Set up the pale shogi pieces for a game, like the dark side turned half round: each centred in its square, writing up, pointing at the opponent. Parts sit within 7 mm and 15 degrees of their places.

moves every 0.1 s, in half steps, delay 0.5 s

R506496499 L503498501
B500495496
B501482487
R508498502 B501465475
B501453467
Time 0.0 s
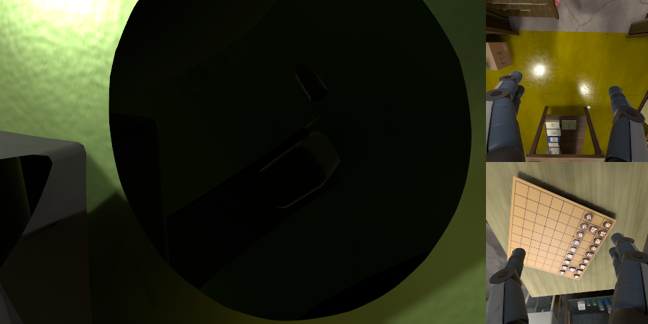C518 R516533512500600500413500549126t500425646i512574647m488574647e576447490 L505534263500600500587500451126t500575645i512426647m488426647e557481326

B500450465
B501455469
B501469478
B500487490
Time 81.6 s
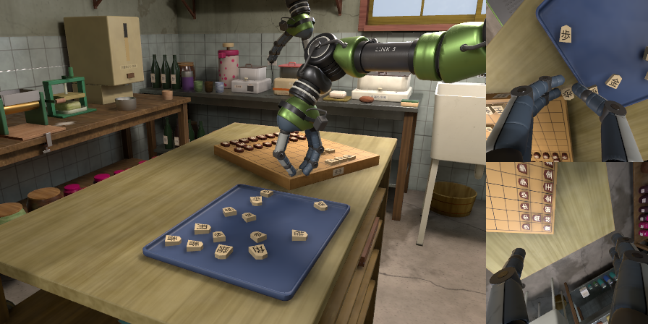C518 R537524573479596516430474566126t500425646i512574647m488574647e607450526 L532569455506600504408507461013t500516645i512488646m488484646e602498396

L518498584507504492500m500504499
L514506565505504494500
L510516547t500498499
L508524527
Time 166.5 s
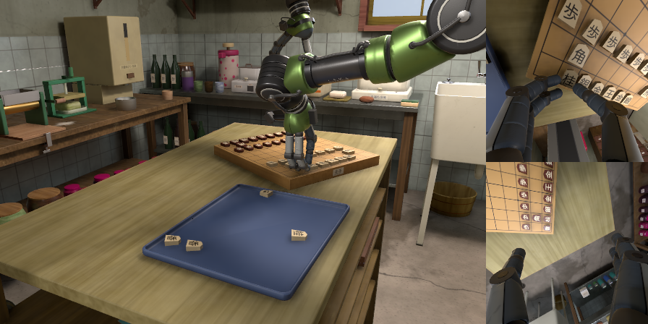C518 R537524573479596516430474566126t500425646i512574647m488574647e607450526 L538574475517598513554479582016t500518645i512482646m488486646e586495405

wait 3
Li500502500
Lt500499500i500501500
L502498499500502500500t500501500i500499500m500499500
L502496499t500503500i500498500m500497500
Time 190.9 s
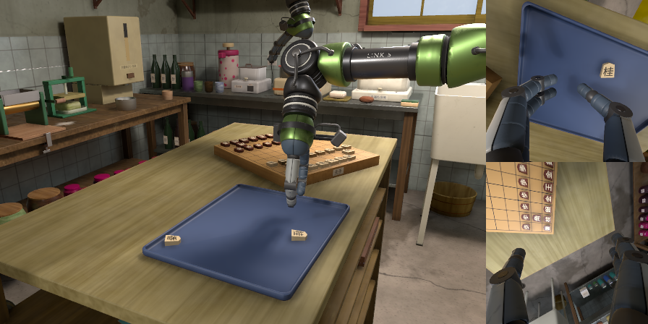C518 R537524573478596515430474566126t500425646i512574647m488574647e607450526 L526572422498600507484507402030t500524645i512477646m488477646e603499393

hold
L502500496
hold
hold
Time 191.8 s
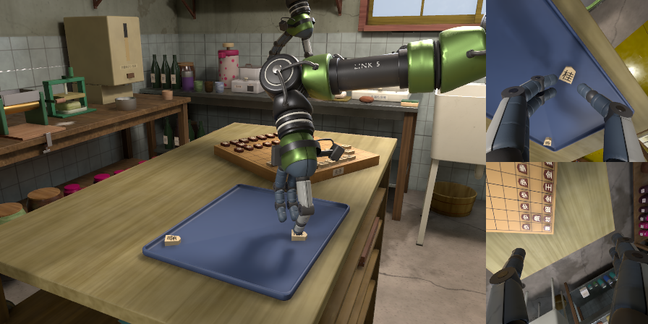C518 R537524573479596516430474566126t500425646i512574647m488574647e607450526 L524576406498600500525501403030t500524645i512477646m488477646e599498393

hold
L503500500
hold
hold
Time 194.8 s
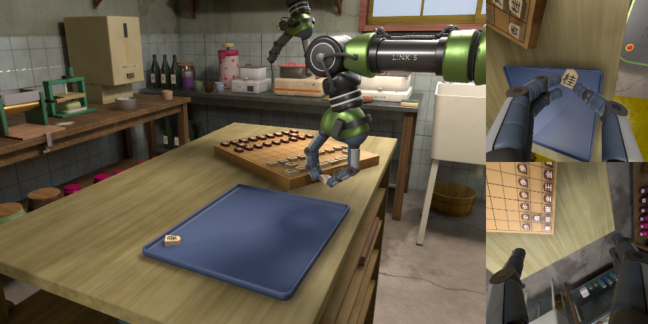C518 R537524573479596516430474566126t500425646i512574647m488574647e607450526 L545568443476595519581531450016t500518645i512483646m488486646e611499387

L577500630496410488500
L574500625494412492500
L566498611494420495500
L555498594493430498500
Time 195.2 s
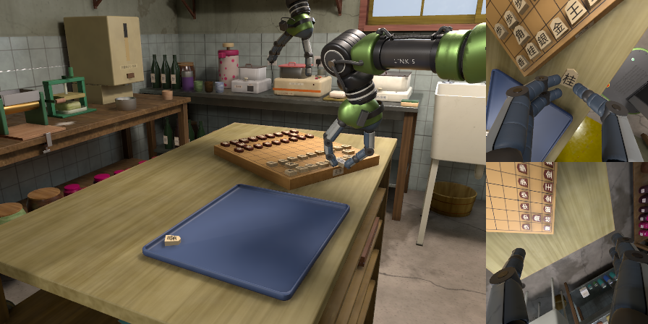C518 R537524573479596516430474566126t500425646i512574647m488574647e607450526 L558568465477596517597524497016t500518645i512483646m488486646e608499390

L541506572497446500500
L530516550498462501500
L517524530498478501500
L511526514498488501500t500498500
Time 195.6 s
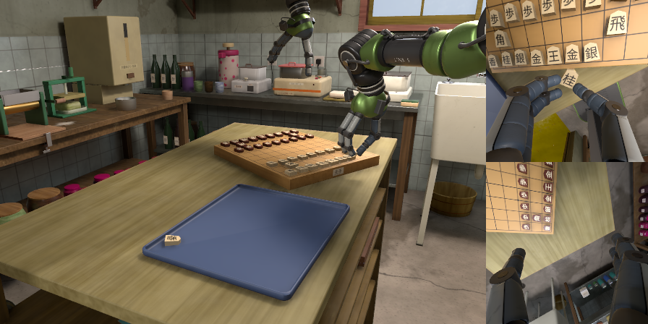C518 R537524573479596516430474566126t500425646i512574647m488574647e607450526 L571568487478598501587519546016t500518645i512483646m488486646e604498400

L504522505500494500500t500499500
L503518500
Lt500498499
hold
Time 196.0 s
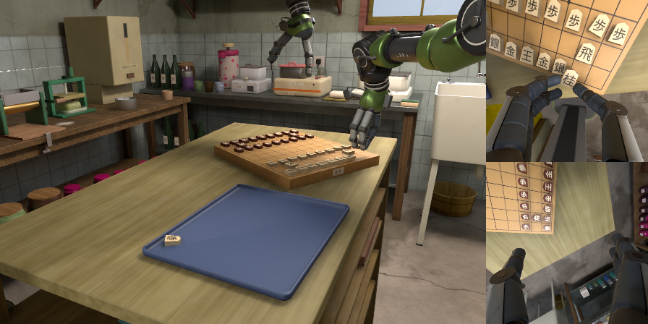C518 R538524573478596515430474566126t500425646i512574647m488574647e607450526 L579569501480598490565521573016t500518645i512483646m488486646e602496411

hold
Li500502499
Lt500499500i500501500
L500500497500498500500t500501500i500499500m500499500
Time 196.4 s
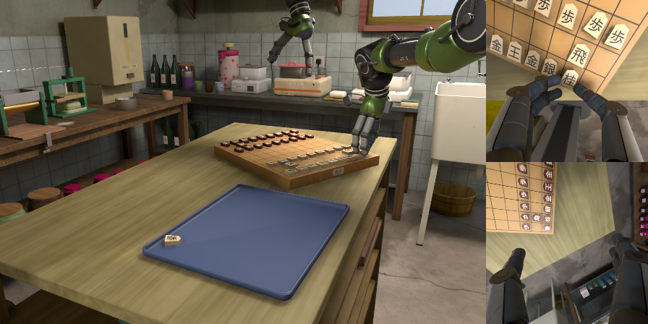C518 R538524573478596515430474566126t500425646i512574647m488574647e607450526 L580574503481597488561521576017t500518645i512483646m488486646e602495414

L500498497t500503500i500498500m500497500
L500488497t500504500i500497500m500496500
L500474497500502500500t500505500i500496500m500495500
L493464490m500494500
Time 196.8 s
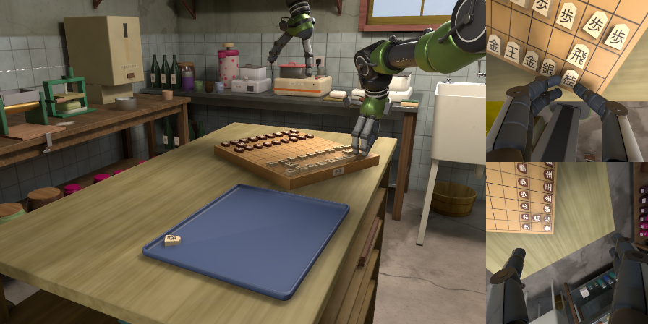C518 R538524573478596515430474566126t500425646i512574647m488574647e607450526 L580574503481597488561521576017t500518645i512483646m488486646e602495415

L483462480500500500500m500495501
L465474464501496502500
L448486447501494502500i500499500
L426496428501490502500
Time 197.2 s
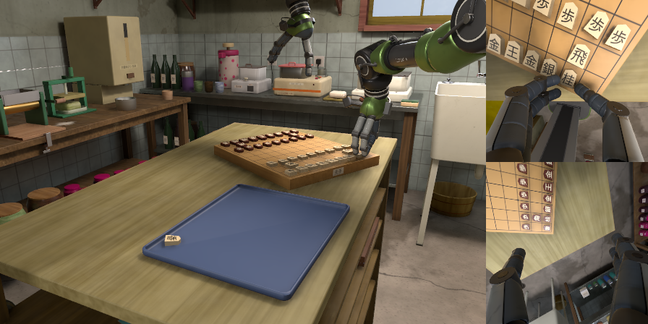C518 R537524573478596515430474566126t500425646i512574647m488574647e607450526 L580574503481597488560521577021t500521645i512481646m488484646e602495414

L411498412501488502500m500499500
L398500401502484503500
L392500396502482503500
L390500393502480503500
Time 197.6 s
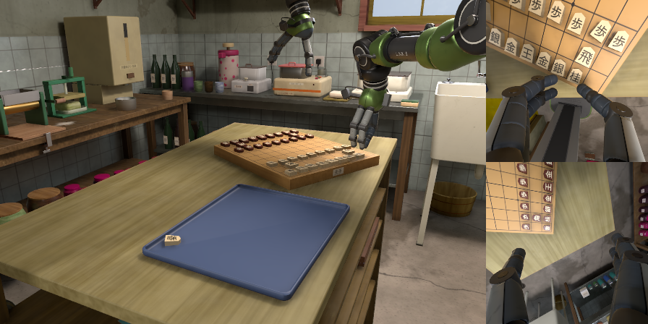C518 R538524573478596515430474566126t500425646i512574647m488574647e607450526 L578568501481597488560521577029t500524645i512478646m488478646e602496411

L390498393502480503500
L390498393501480504500
L390500393501478504500
L390500393501478504500
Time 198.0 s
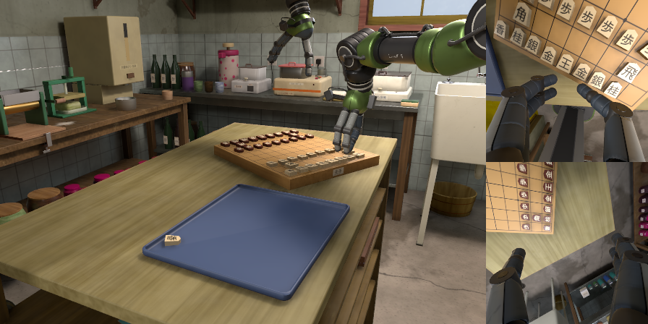C518 R537524573478596515430474566126t500425646i512574647m488574647e607450526 L563568487481597488555520581030t500524645i512477647m488477646e602498402

L388500391501478504500
L388502391501480504500
L387504392501480504500
L387514392499482506500
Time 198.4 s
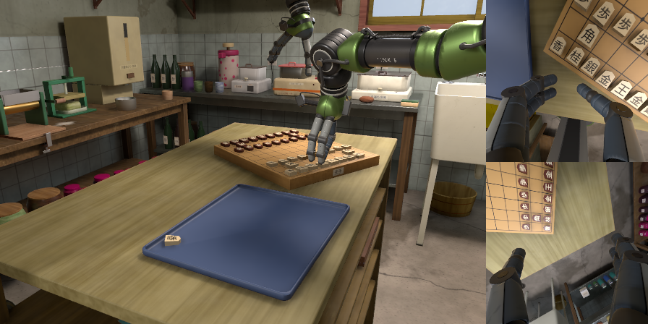C518 R537524573478596515430474566126t500425646i512574647m488574647e607450526 L546568471481598488546519587030t500524645i512477647m488477646e603499395

L387522392499484506500
L388526394499486506500
L390524393501486504500
L390516393501488504500
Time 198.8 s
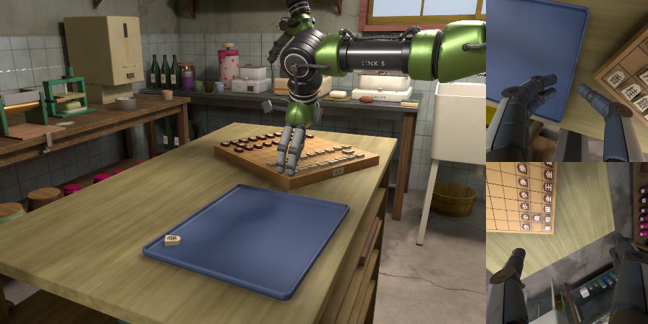C518 R537524573478596515430474566126t500425646i512574647m488574647e607450526 L524568450481597487533519593030t500524645i512477647m488477646e601499394

L390510393501490504500
L392506396501492504500
L400504403501494504500
L412502413
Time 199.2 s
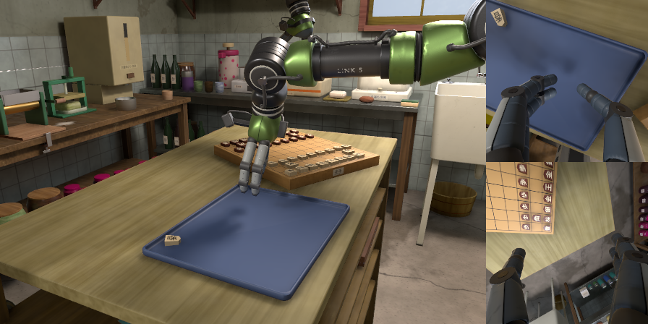C518 R537524573478596515430474566126t500425646i512574647m488574647e607450526 L505571432480597486523519596030t500524645i512477647m488477646e592497395

L428500427500498503500
L445500444500498503500
L461498462
L478498477
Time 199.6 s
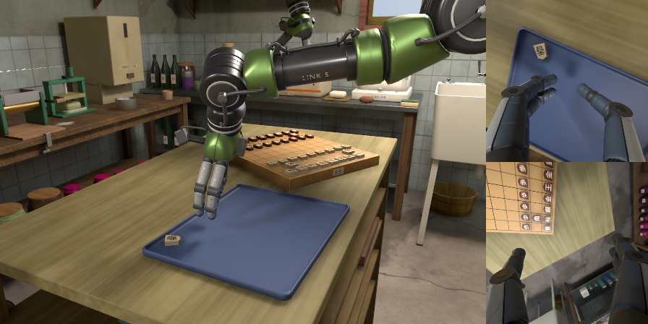C518 R537524573479596516430474566126t500425646i512574647m488574647e607450526 L485574413479597485516518597030t500524645i512477647m488477646e577493394

L489496488
hold
hold
hold
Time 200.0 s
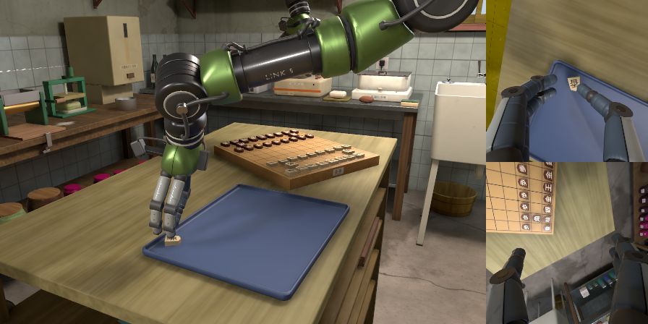C518 R537524573479596516430474566126t500425646i512574647m488574647e607450526 L472575401478597485514518597030t500524645i512477647m488477646e562487390

hold
L503498500
L503504500
L502514503
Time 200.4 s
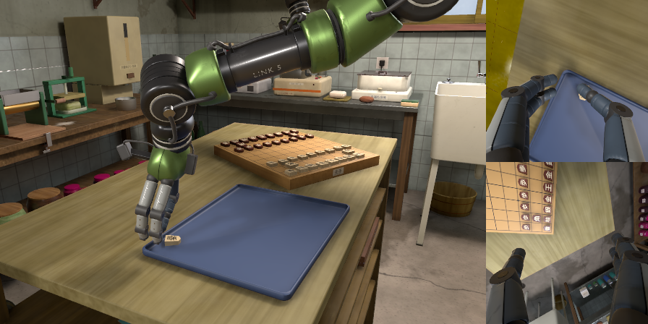C518 R537524573479596516430474566126t500425646i512574647m488574647e607450526 L467575396478596485513518597030t500524645i512477647m488477646e557484389

L502520503
L502516503
L511508502
L528502504
L544498505
L548496504
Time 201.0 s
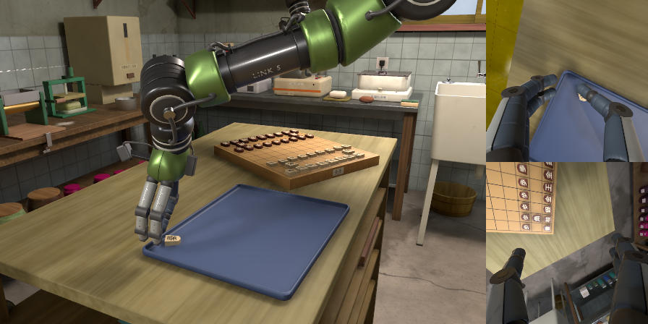C518 R537524573479596516430474566126t500425646i512574647m488574647e607450526 L467576396478596485513518597030t500524645i512477647m488477646e557484389

L544496502
L537498502
L530498503
L522498503
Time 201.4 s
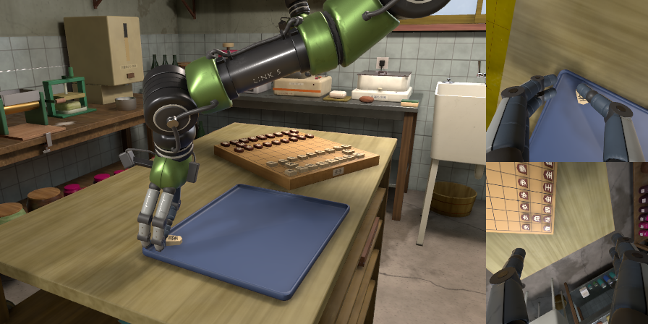C518 R537524573479596516430474566126t500425646i512574647m488574647e607450526 L469579397478596485513518597030t500524645i512477647m488477646e557484389

L516496501
L508488501
L507486502502500499500
L505488506505504494500
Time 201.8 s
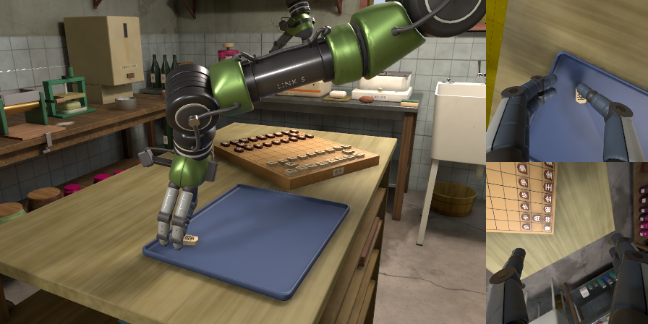C518 R537524573479596516430474566126t500425646i512574647m488574647e607450526 L475579397478596485513518597030t500524645i512477647m488477646e567489389

L505492514509508486500
L506492521515514474500
L506494525517516470500
L507494522517514472500
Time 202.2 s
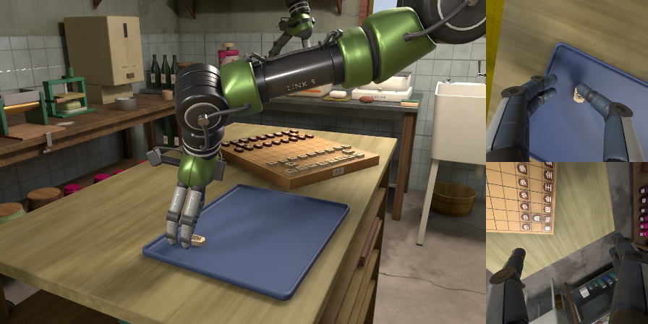C518 R537524573479596516430474566126t500425646i512574647m488574647e607450526 L479578398478596485513518597030t500524645i512477647m488477646e570491389

L506494515513510480500
L506494508
L506494505504502495500
hold
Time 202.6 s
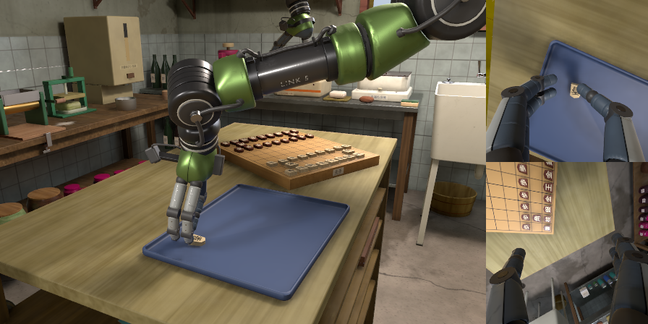C518 R537524573479596516430474566126t500425646i512574647m488574647e607450526 L480577400484598490518512597030t500524645i512477647m488477646e566489389

hold
hold
hold
hold
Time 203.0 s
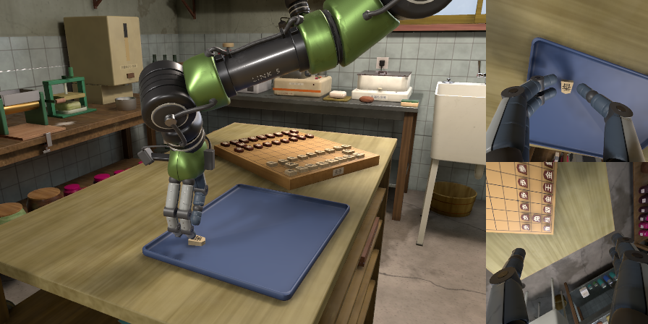C518 R537524573479596516430474566126t500425646i512574647m488574647e607450526 L480576403497600499526501596030t500524645i512477647m488477646e556483388

hold
hold
L506496501
hold
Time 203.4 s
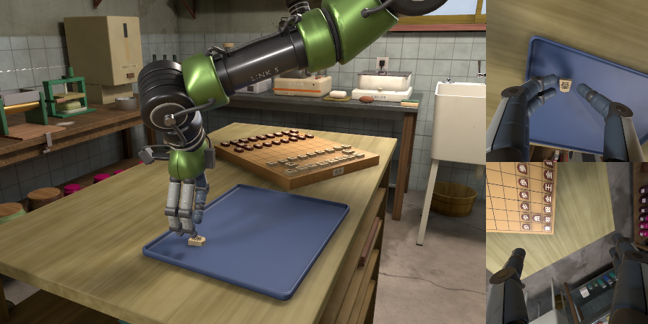C518 R537524573479596516430474566126t500425646i512574647m488574647e607450526 L481576404499600500526501596030t500524645i512477647m488477646e555483388

hold
hold
L503502500501522504500t500501500
L500506500502544509500t500497499i500503499m500502499
L500506500502558513500t500498500i500502500m500502500
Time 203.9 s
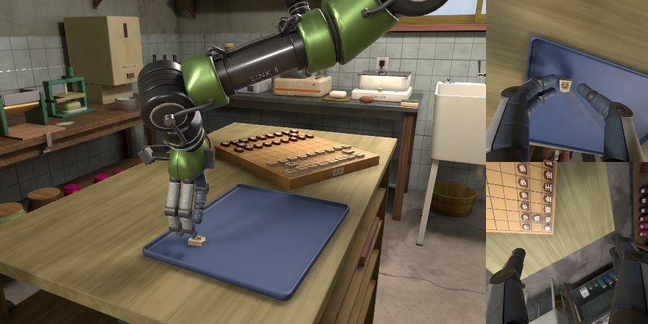C518 R537524573479596516430474566126t500425646i512574647m488574647e607450526 L481576404498600500526501596030t500524645i512477647m488477646e555483388

L503506500502556513500t500498500i500502500m500502500
L503510500502540509500t500498500i500502500m500502500
L504514499501524504500t500499500i500501500m500501500
L503516500t500501501i500499501m500500501
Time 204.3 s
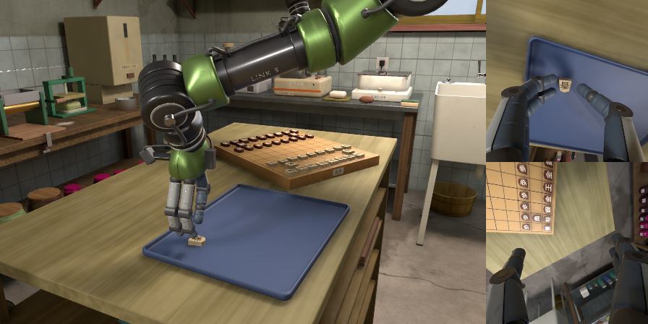C518 R537524573479596516430474566126t500425646i512574647m488574647e607450526 L481577404497600500532501595030t500524645i512477646m488477646e555483388

L504514499
Li500499500
hold
hold
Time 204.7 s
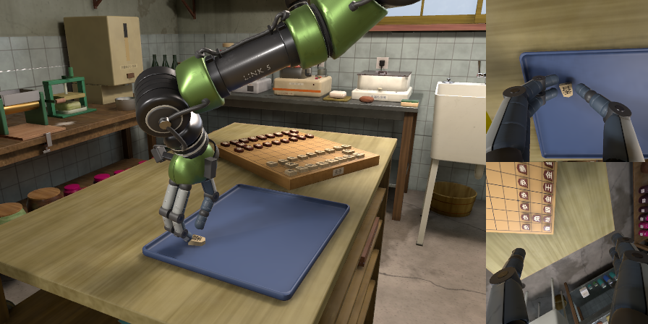C518 R537524573479596516430474566126t500425646i512574647m488574647e607450526 L480579404491600503559503581025t500521645i512480646m488479646e551480389

Lm500499500
hold
Lt500496500i500504500m500505500
L504500499498500501500t500495500i500505500
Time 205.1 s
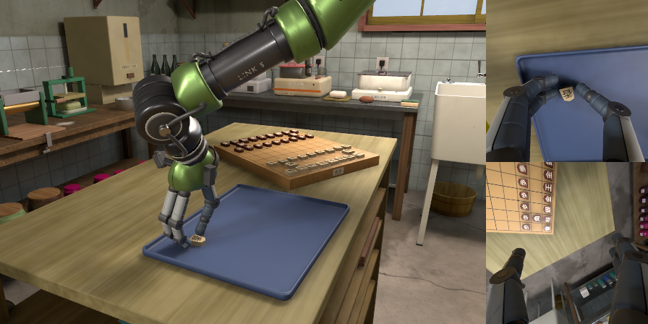C518 R537524573479596516430474566126t500425646i512574647m488574647e607450526 L480581404491600504561503579027t500523646i512479647m488479647e546475389

Lt500495500i500505500m500506500
L506500501498502501500t500499500i500501500m500502500
Lt500496499i500503499m500504499
L506502501500502500500t500495498i500503499m500505498
L504502499500502500500
Lm500504499
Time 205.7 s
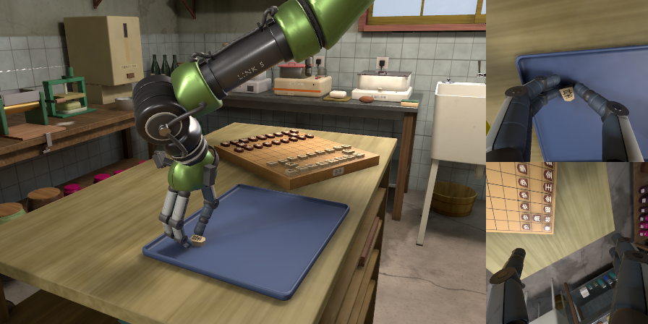C518 R537524573479596516430474566126t500425646i512574647m488574647e607450526 L480581404491600504561503579022t500520646i512481647m488481647e546475389

L506498498
L507486500500498500500
L507474500501496502500
L513464508503502510500t500498500
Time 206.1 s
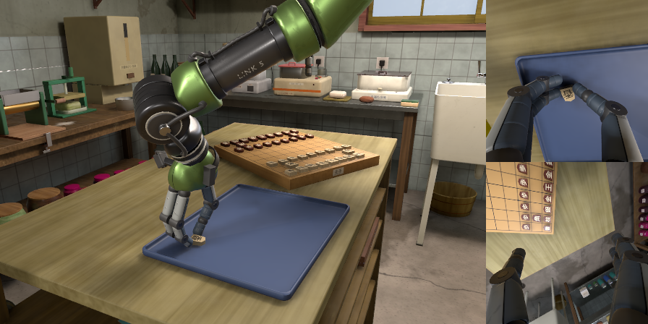C518 R537524573479596516430474566126t500425646i512574647m488574647e607450526 L480581404491600503562503578015t500517645i512485646m488484646e545475389

L525460516503514518500
L544468532502532523500m500504499
L559478548501548522500
L576488568498568521500t500497499
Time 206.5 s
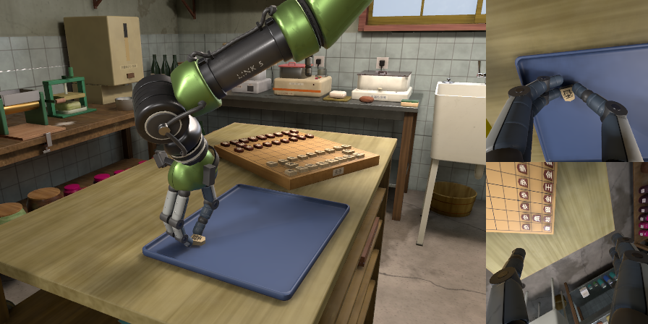C518 R537524573479596516430474566126t500425646i512574647m488574647e607450526 L480581404491600503562503578015t500517645i512486646m488484647e545475389

L587492582498582521500m500504499
L597488592496596521500t500498499
L603484598491602522500
L607476600488606521500t500498499
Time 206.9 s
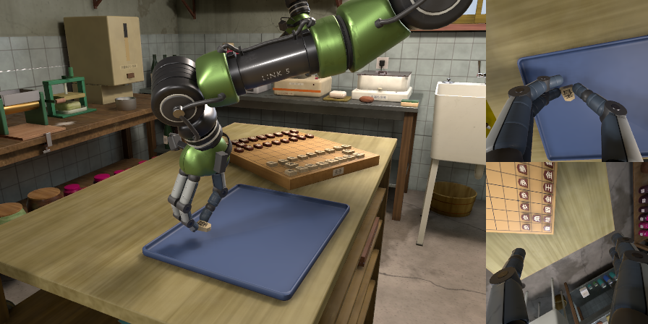C518 R537524573479596516430474566126t500425646i512574647m488574647e607450526 L484575407481598506569509572015t500517645i512486646m488484647e561486390

L610470600487606522500t500497499
L608470601484608519500i500501500m500505498
L607476602480608517500
L605486604478610517500
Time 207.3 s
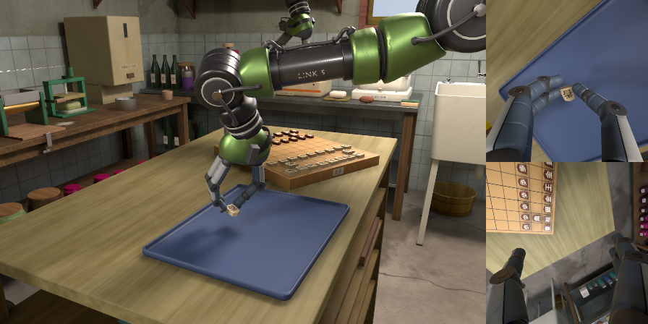C518 R537524573479596516430474566126t500425646i512574647m488574647e607450526 L499573422475595516593520530015t500517645i512486646m488484647e577494394

L607494602475610516500m500504499
L607500602472610516500t500498500i500499500m500503499
L607500602471610514500
L607502602471608514500
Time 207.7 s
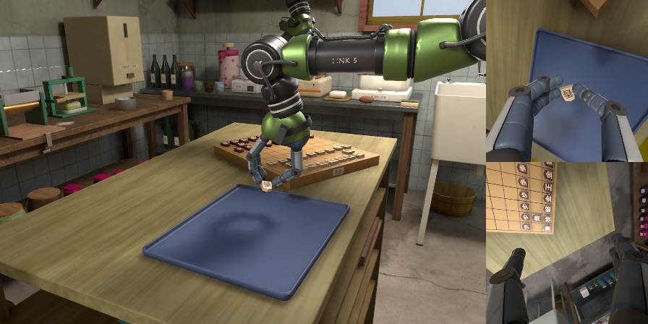C518 R537524573479596516430474566126t500425646i512574647m488574647e607450526 L515569437474594523591531474015t500517645i512486646m488484647e592497396

L606502605469608516500
L606504605469608516500
L608502604469610516500
L608500604469608516500
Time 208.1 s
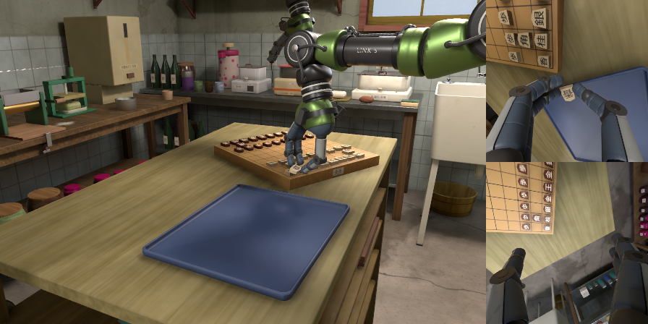C518 R537524573479596516430474566126t500425646i512574647m488574647e607450526 L533567455481595524551530420015t500517645i512487646m488484647e599498398

L607496602468608514500
L604496599467602512500
L600496593467598512500
L588496581469586508500
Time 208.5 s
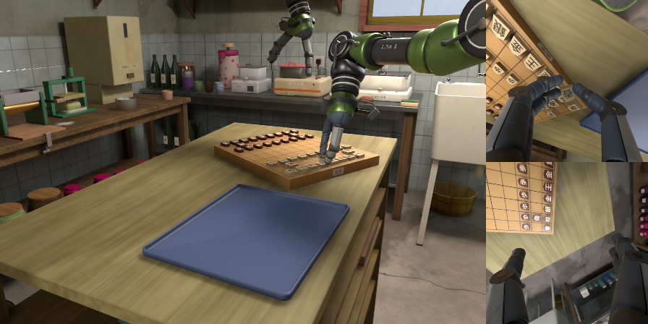C518 R537524573479596516430474566126t500425646i512574647m488574647e607450526 L554568476485598515480512403015t500517645i512486646m488484647e600497405

L574498569472572506500
L555506554476554501500
L539518538479538498500
L524526522483524498500
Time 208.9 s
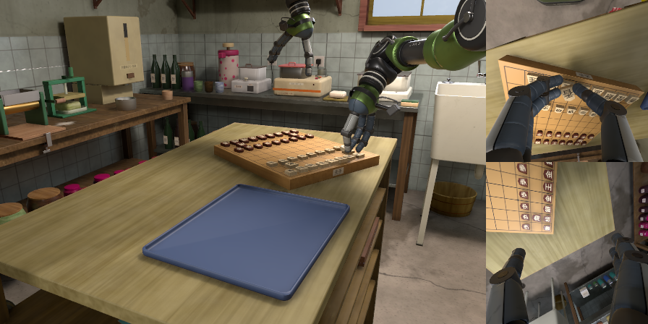C518 R537524573479596515430474566126t500425646i512574647m488574647e607450526 L572568493483598505425491434015t500517645i512486646m488484647e604495417

L513528510486512498500
L504522502492506499500
L502516499
hold
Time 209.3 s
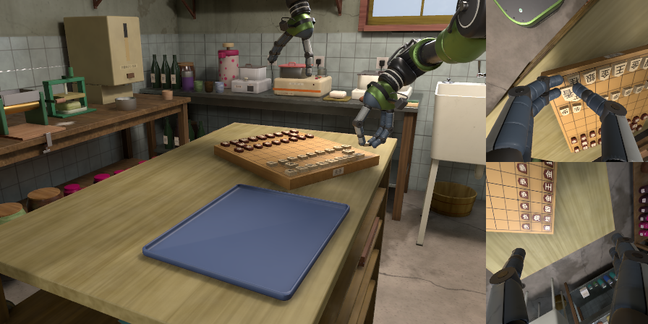C518 R538524573478596515430474566126t500425646i512574647m488574647e607450526 L584569505480598495406480473015t500517645i512486646m488484647e609490430

hold
hold
hold
hold
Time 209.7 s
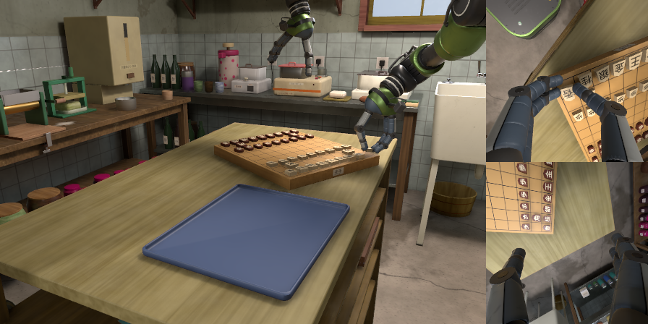C518 R538524573478596515430474566126t500425646i512574647m488574647e607450526 L586573508480597489404479483015t500517645i512486646m488484647e611485439

L498498497
L496500495
hold
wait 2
Lm500503499
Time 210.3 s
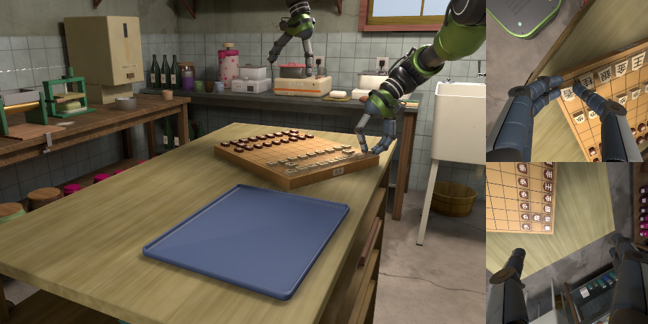C518 R538524573478596515430474566126t500425646i512574647m488574647e607450526 L587574508481597489404479483015t500517645i512486646m488484647e611485440

L500498497500498500500t500499500m500501500
Lt500501500i500499500m500499500
L500496497t500502500i500497500m500498500
L500486497t500504500i500496500m500496500
L500474497t500505500i500495500m500495500
L493462498500500497500t500512500i500488501m500488500
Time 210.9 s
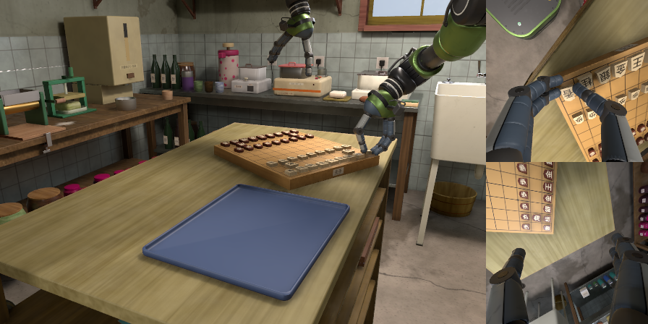C518 R538524573478596515430474566126t500425646i512574647m488574647e607450526 L586574507481597489404479483015t500517645i512486646m488484647e611485439

L483456498500496493500t500518500i500480501m500482500
L464456499499490486500t500522500i500476501m500477500
L447458502499484478500i500482500
L426464505500478470500
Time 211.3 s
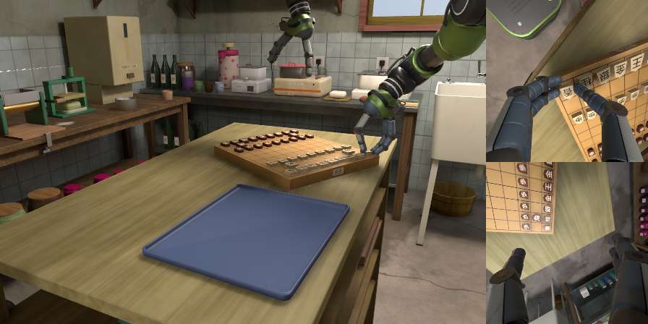C518 R538524573478596515430474566126t500425646i512574647m488574647e607450526 L586574508481597488404479482020t500519646i512483646m488482647e611485439

L410466507501476464500t500504500
L403462508503474460500
L402458506504474462500
L412454506505476466500
